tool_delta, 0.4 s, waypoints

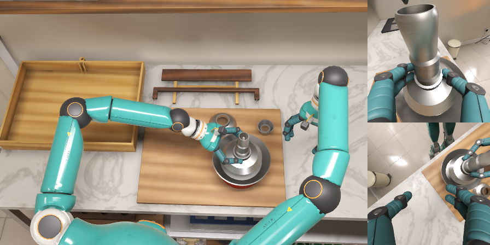R 272 1160 594, -21 94 -27, -79 0 61, 67, tips 0 -43 145, 12 42 146, -12 41 146. L 101 1263 624, 82 53 -20, -31 13 -94, 49, tips 0 34 146, 12 -30 146, -12 -34 147. Base. Camera 2282, -6 86 50, 100 7 0

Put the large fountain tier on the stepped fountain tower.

R500500501500500500501t500500500i500500500m500500500 L494501504500500500484t500495499i500502499m500507499 B500500500
